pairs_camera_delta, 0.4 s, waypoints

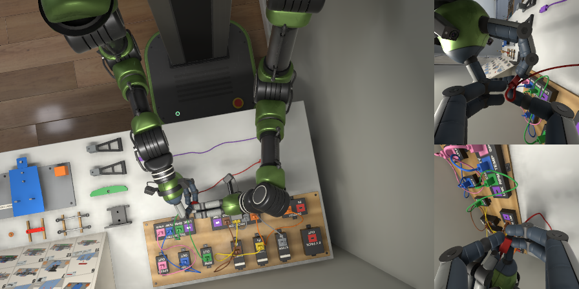R -68 172 1278, 45 53 72, 2 -81 58, 4, tips 0 -11 129, 12 7 129, -12 12 131. L -64 184 1252, -96 19 22, 23 5 97, 0, tips 0 8 124, 12 -9 127, -12 -10 127. Base. Camera 1401, 0 -8 -100

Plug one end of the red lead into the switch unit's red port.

R: position x=+0 y=+0 z=+0 grip=-4 thumb thumb_x=+0 thumb_y=+5 thumb_z=-3 index index_x=+0 index_y=-1 index_z=-1 middle middle_x=+0 middle_y=-6 middle_z=-2 | L: position x=+1 y=-12 z=+7 grip=+15 thumb thumb_x=+0 thumb_y=+11 thumb_z=+8 index index_x=+0 index_y=-5 index_z=+3 middle middle_x=+0 middle_y=-4 middle_z=+3 | base forward=+0 left=+0 turn_left=+0.0
